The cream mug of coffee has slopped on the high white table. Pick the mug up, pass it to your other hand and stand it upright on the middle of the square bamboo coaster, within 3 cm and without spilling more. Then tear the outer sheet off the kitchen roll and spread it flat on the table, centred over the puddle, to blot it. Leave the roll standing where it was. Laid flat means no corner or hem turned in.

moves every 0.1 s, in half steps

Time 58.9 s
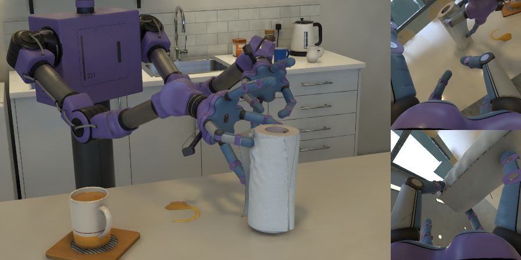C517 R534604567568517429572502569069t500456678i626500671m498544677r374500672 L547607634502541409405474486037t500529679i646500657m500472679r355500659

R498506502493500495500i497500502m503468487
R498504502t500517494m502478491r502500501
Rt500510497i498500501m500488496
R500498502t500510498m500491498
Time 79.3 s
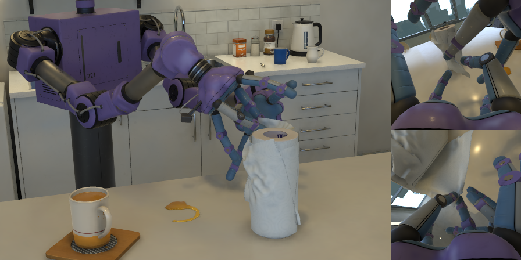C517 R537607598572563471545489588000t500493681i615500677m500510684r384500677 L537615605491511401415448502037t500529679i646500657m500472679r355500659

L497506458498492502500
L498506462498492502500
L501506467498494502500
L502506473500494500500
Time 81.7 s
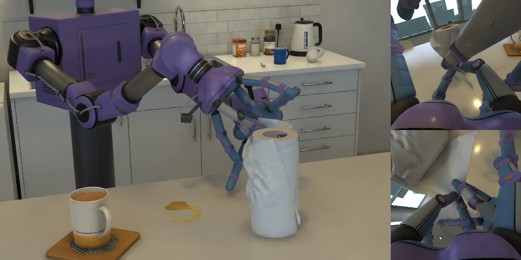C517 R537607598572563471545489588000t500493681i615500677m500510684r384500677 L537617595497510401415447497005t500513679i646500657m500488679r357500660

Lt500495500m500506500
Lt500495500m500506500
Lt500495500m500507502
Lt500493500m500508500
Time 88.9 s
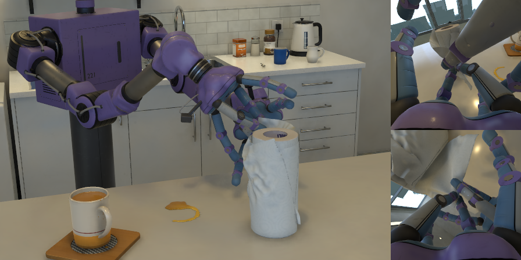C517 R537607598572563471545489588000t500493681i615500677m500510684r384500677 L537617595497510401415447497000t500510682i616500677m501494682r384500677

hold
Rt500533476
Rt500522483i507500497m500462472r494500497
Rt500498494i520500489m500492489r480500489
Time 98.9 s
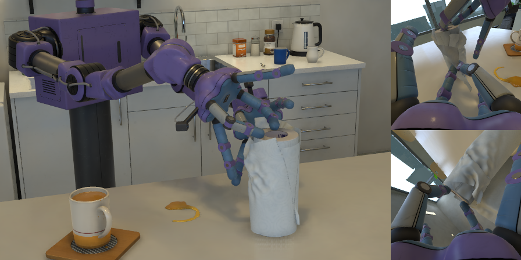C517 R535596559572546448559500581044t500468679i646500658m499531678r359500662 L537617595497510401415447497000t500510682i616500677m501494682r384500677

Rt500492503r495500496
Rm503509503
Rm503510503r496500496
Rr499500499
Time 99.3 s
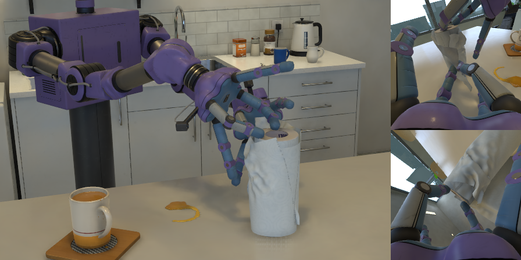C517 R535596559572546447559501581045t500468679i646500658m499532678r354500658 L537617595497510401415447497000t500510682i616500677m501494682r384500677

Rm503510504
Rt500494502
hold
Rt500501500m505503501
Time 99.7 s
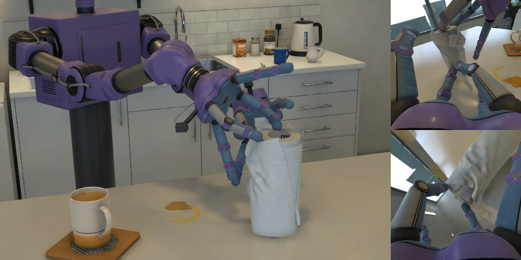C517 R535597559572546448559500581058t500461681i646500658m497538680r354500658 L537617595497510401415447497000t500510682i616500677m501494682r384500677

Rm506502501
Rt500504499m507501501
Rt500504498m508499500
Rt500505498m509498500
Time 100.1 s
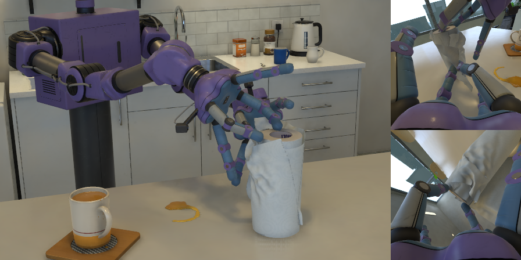C517 R535597559572546448559499581054t500464680i646500658m497538681r354500658 L537617595497510401415447497000t500510682i616500677m501494682r384500677

Rt500504498m509498499
Rt500504498m510497499
Rm510496499
Rt500503499m510496499
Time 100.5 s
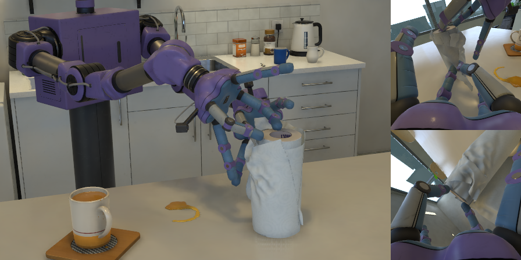C517 R535597559572546448559499581050t500467678i646500658m498536680r354500658 L537617595497510401415447497000t500510682i616500677m501494682r384500677

Rt500503499m510495498
Rm511495498
Rt500502500
Rm511494497
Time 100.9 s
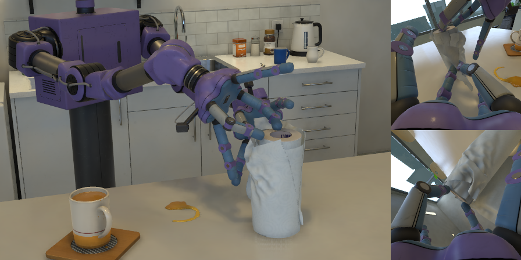C517 R535597559572546448559499581048t500468679i646500658m498536680r354500658 L537617595497510401415447497000t500510682i616500677m500494682r384500677

Rm511493497
hold
Rm511493497
Rm511492496
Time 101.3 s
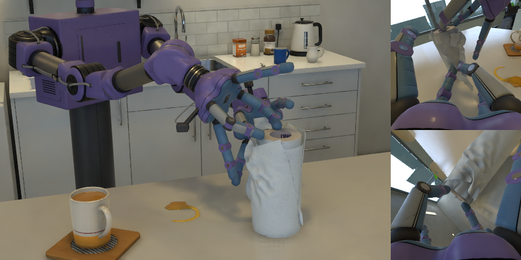C517 R535597559572546448559499581048t500468679i646500658m499535680r354500658 L537617595497510401415447497000t500510682i616500677m500494682r384500677

hold
Rt500501500m511492496
Rm511491496
hold
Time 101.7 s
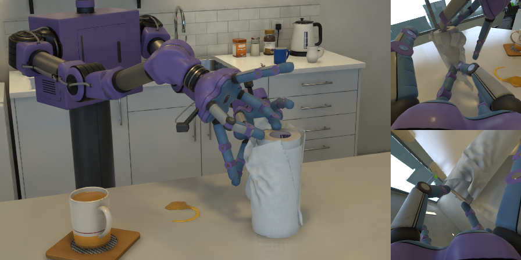C517 R535596559572546448559499581047t500468679i646500658m500534679r354500658 L537617595497510401415447497000t500510682i616500677m500494682r384500677

Rt500500499
Rm511491496
hold
Rm511491495
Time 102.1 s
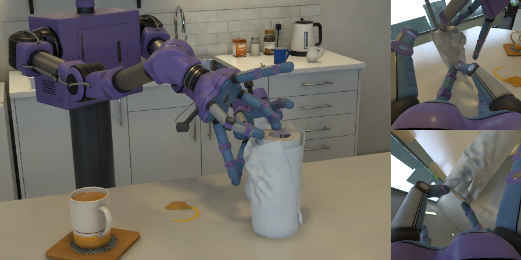C517 R535596559572546448559499581047t500467678i646500658m500534679r354500658 L537617595497510401415447497000t500510682i616500677m500494682r384500677

Rt500500501
Rm511491495
hold
Rm511491496
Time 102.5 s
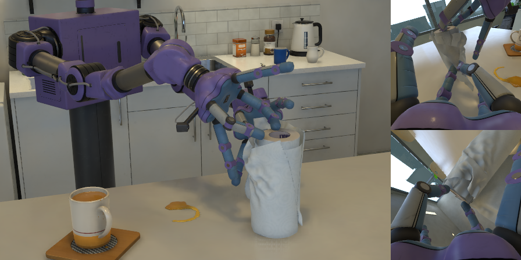C517 R535596559572546448559499581046t500467679i646500658m500533679r354500658 L537617595497510401415447497000t500510682i616500677m500494682r384500677

R498518498
R500520498499498504500 L504502501503498504500
R499522496 L511506504505496505500
R497524496t500501499 L520510509505494507500
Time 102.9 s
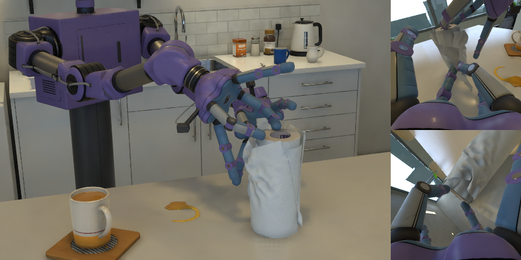C517 R535597559573545448558499581046t500467679i646500658m500533679r354500658 L539617596499512401417445494000t500510682i616500677m500494682r384500677

R495524497499500506500 L527510514508492513500
L534514519511488516500
L538518522513486518500
L535522525512486520500
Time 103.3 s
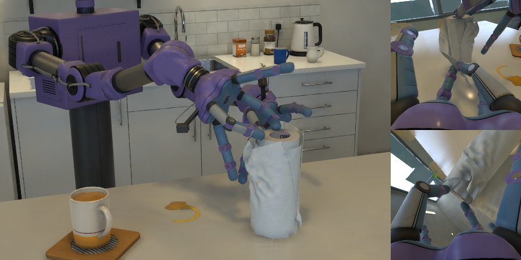C517 R535597559573545448558500581046t500467679i646500658m499533679r354500658 L546621600505520402425436483000t500510682i616500677m501494682r384500677

Rt500501500 L531522525510488525500
Rm513491495 L520526525511488527500
Rm514491495 L515530526509488529500
L507536527507490531500
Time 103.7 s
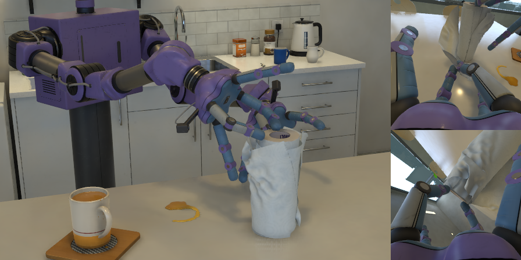C517 R535597559573545448558500581046t500467679i646500658m499533679r354500658 L550627607508528404442423472000t500510682i616500677m501494682r384500677

L504534526505490532500
L502530524505492528500
Rm515491495 L501524518504494522500
L502518512503496516500
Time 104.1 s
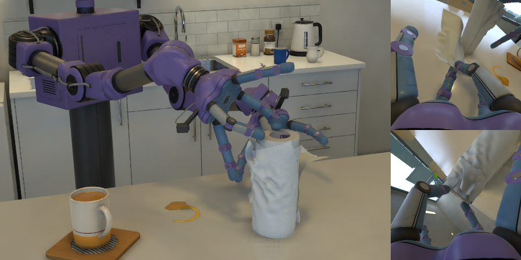C517 R535597559573545448558500581046t500467679i646500658m499533679r354500658 L551633611508532406459415467000t500510682i616500677m501494682r384500677

L501510506502498510500
L501504504501498504500
hold
Rt500502500m516491495
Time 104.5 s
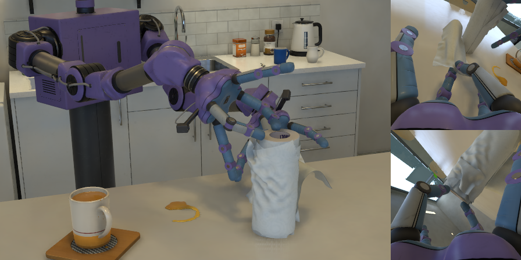C517 R535597559573545448558500581046t500467679i646500658m499533679r354500658 L551634612508533406462414467000t500510682i616500677m501494682r384500677

L502502498
hold
hold
hold
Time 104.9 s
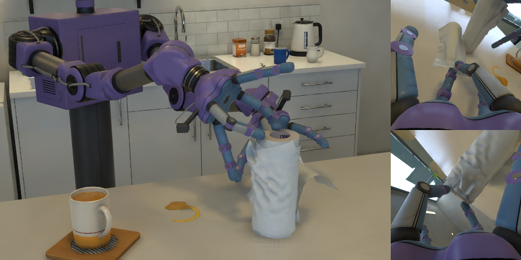C517 R535597559573545448558500581046t500467679i646500658m499533679r354500658 L551634612508533406462414467000t500510682i616500677m501494682r384500677

Rm517491495
hold
Rt500501499
hold
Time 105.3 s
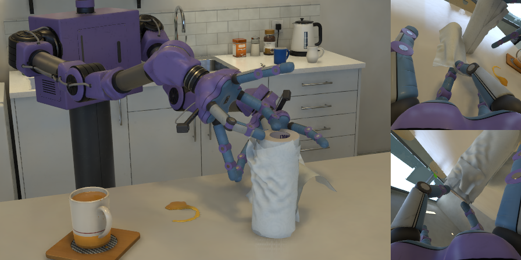C517 R535597559573545448558500581046t500467679i646500658m499533679r354500658 L551634612508533406462414467000t500510682i616500677m501494682r384500677

hold
Rm517491495
Rt500501500
hold
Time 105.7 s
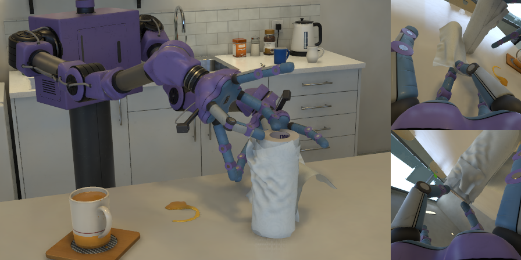C517 R535597559573545448558500581046t500467679i646500658m499533679r354500658 L551634612508533406462414467000t500510682i616500677m501494682r384500677

hold
hold
Rm518492495
hold
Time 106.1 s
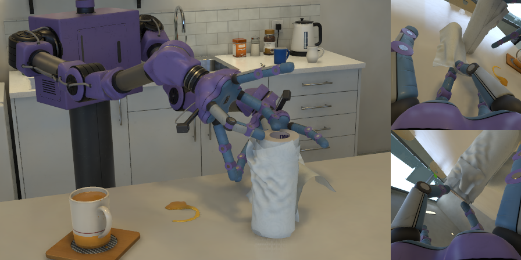C517 R535597559573545448558500581046t500467679i646500658m500533679r354500658 L551634612508533406462414467000t500510682i616500677m501494682r384500677

hold
hold
hold
hold
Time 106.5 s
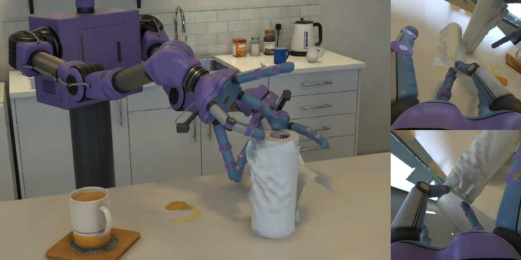C517 R535597559573545448558500581046t500467679i646500658m500533679r354500658 L551634612508533406462414467000t500510682i616500677m501494682r384500677

hold
hold
hold
hold
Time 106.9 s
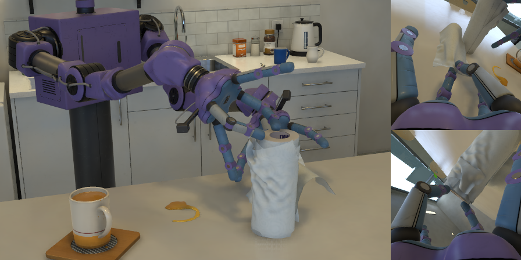C517 R535597559573545448558500581046t500467679i646500658m500533679r354500658 L551634612508533406462414467000t500510682i616500677m501494682r384500677

hold
hold
Rm518492495
Rt500500499 L498502500500500502500
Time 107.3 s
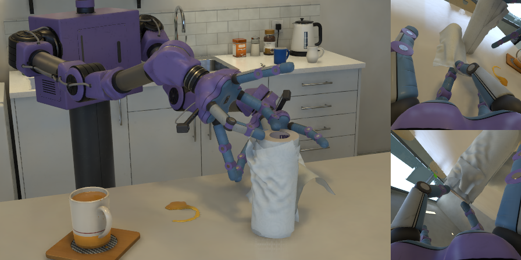C517 R535597559573545448558500581046t500467679i646500658m500533679r354500658 L551634612508533406462414467000t500510682i616500677m501494682r384500677

L497506505503500506500
L492510512506500511500
Rt500501500 L485518521509498517500
L478524528512498522500
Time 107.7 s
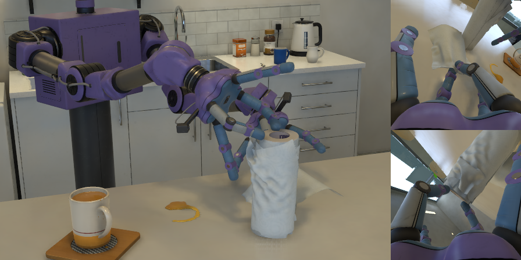C517 R535597559573545448558500581046t500467678i646500658m500532679r354500658 L548637616505538408471412462000t500510682i616500677m502494682r384500677

L473524533515502526500
L471522535516504524500
Rt500501500 L470520540515508520500
Rm519493495 L467516542513512516500
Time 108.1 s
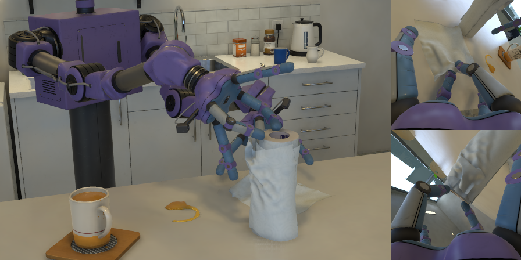C517 R535597559573545448558500581046t500467679i646500658m500532679r354500658 L541641624495548412484413454000t500510682i616500677m502494682r385500677

L467512544510516511500
L467510544510518509500
Rt500501500 L469506542507518507500
L473502535505518505500
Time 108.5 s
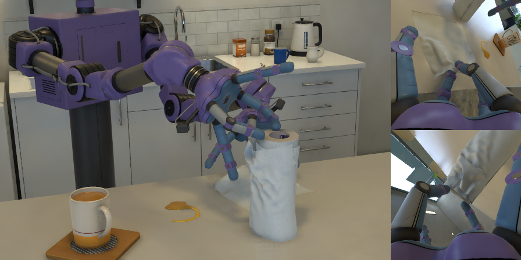C517 R535597559573545448558500581046t500467679i646500658m500533679r354500658 L534643634483552416483415451000t500510682i616500677m502494682r385500677

L482502523505514503500
L492502512504508501500
Rt500501500 L497502505
L500500500500502500500
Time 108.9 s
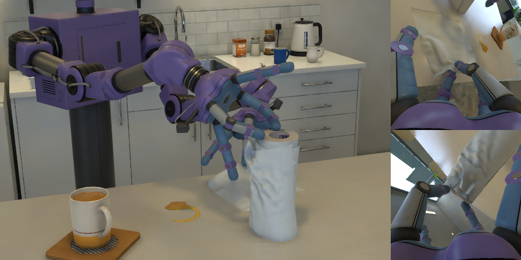C517 R535597559573545448558500581046t500467679i646500658m500533679r354500658 L532643637478553418481415450000t500510682i616500677m502493682r385500677

hold
hold
R498524498m518493496
hold
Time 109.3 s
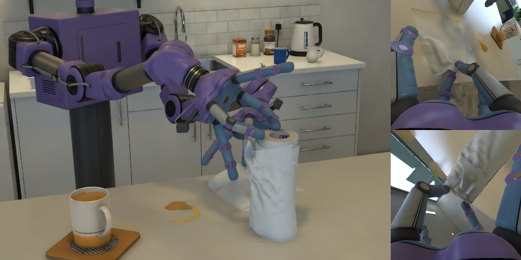C517 R535597559573545448558500581046t500467679i646500658m500533679r354500658 L532643637478553418481415450000t500510682i616500677m502493682r385500677

L500502498
hold
hold
hold
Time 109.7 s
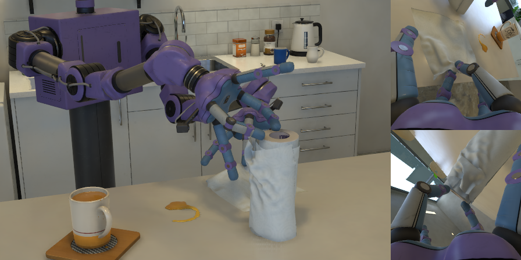C517 R535597559572545448558500581046t500467679i646500658m500532679r354500658 L532644637478553418481415450000t500510682i616500677m502493682r385500677

hold
hold
Rm517494496
hold
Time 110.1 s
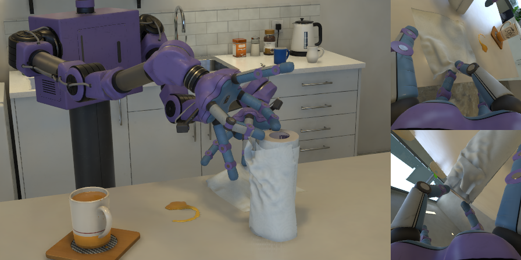C517 R535597559572545448558500581046t500467679i646500658m500532679r354500658 L532644637478553418481415450000t500510682i616500677m502493682r385500677

hold
Rt500502499
hold
hold
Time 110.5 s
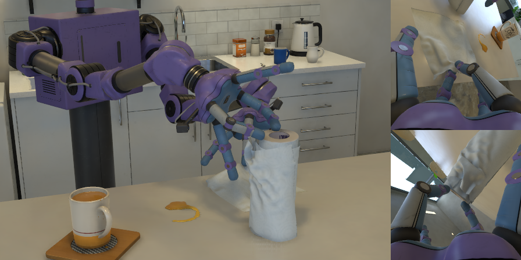C517 R535597559572545448558500581046t500467679i646500658m500532679r354500658 L532644637478553418481415450000t500510682i616500677m502493682r385500677

hold
hold
hold
hold
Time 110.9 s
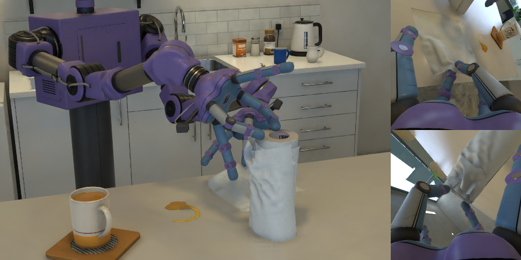C517 R535597559572545448558500581046t500467679i646500658m500532679r354500658 L532644637478553418481415450000t500510682i616500677m502493682r385500677

hold
hold
Rm517495496
hold
